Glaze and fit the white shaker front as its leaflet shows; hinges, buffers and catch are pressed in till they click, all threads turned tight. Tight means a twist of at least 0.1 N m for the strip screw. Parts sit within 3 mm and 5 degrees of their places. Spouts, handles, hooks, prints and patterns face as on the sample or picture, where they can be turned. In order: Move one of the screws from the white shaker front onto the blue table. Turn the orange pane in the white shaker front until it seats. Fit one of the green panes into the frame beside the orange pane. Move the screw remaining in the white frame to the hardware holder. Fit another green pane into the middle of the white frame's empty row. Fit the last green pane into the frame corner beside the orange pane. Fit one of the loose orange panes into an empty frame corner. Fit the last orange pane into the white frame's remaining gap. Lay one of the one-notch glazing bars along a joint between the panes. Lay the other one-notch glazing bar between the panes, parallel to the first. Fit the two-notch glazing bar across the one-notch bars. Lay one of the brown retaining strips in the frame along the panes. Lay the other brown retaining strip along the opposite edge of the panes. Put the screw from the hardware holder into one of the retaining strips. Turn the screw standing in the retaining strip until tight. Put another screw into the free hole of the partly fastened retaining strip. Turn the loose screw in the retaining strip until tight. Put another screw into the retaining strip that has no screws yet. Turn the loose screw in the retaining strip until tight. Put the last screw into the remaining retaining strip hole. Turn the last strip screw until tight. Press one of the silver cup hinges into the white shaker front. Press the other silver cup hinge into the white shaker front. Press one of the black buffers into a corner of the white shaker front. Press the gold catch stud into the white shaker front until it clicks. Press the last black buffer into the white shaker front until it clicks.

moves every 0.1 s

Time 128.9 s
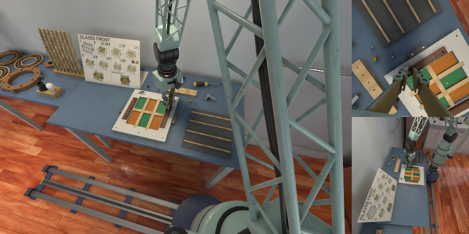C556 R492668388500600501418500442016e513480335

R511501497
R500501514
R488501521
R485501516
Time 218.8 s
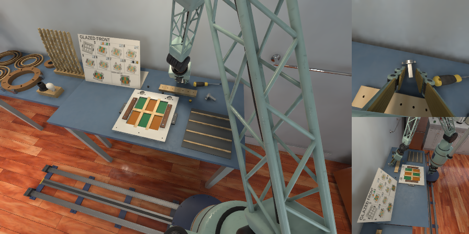C556 R513674448509584554598500483038e520497353

hold
hold
R500500500500500500470
hold
hold
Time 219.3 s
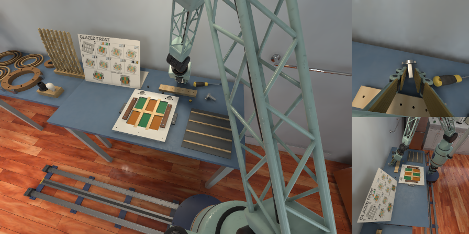C556 R513674448509584554598500483023e520497353

hold
hold
hold
R500495500
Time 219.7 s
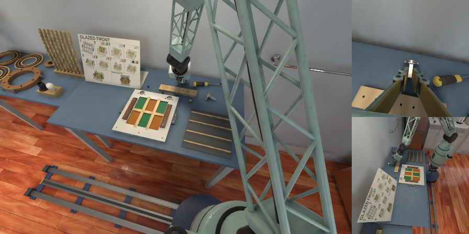C556 R513674448509584554598500483015e520497353

R500485499
R500474498500501500500
R500466498499502500500
R501469497498502500500
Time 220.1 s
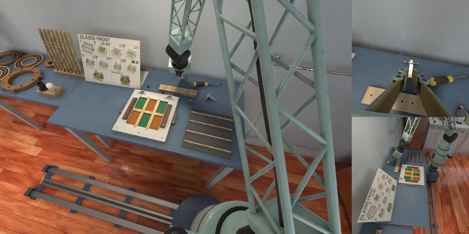C556 R513662447510584553598500481015e521490348

R502476496497503500500
R502485495497505501500
R501491493496506501500
R501495491496507501500
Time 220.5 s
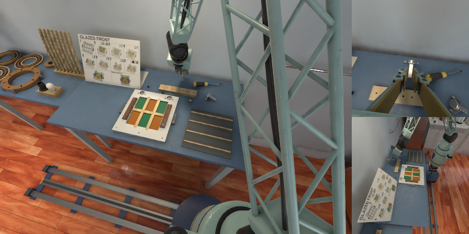C556 R513656445512586549597501475015e522484342

R502498490495508501500
R502499489495509501500
R503500487493509502500
R503500485493511503500
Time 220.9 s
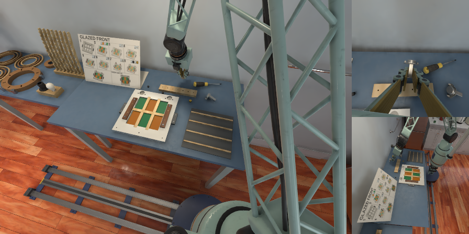C556 R514655440516590540593500463015e522483341

R504501484492513504500
R504501480490515505500
R504501477489517506500
R504501475488519508500
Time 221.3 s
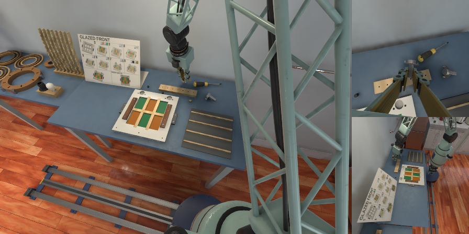C556 R516655431516596522580501441015e523482341

R504501473487520510500
R504501474486519513500
R504500478486517515500
R504500481486515517500
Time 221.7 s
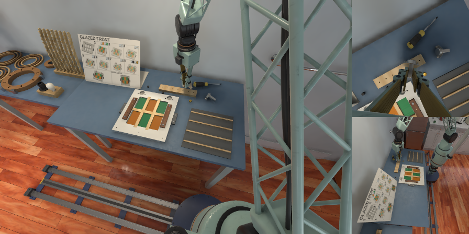C556 R517656420501600501562500421015e531482343

R503501483486513519500
R503501484486512522500
R503501483485513525500
R504500481485514528500
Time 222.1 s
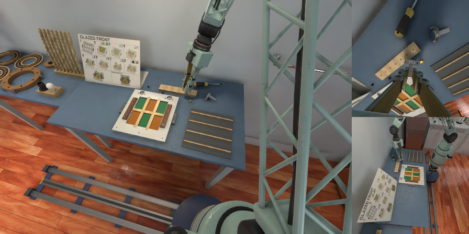C556 R518656413469594484545500411015e546485349

R504499480487515530500
R504500480488516532500
R504500480489516533500
R505500479490516534500
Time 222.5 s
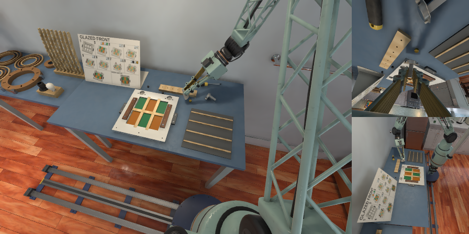C556 R519655404428568483523501403015e569495357

R504499478492516535500
R505507482495515531500
R504521486497511525500
R502529490498506516500
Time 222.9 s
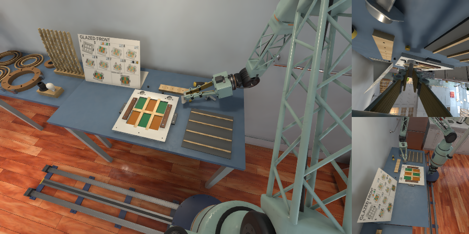C556 R520659398407536496504501400015e590515368

R501528494498502508500
R500521496499500501500
R500514499
R500508499
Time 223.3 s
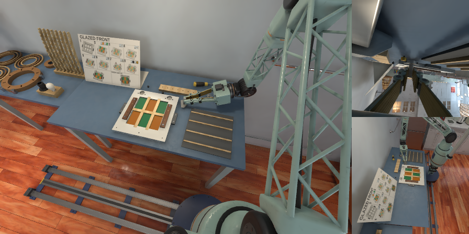C556 R520669397404529498502500400015e594528374

hold
hold
R500500499500500500521
R500500500
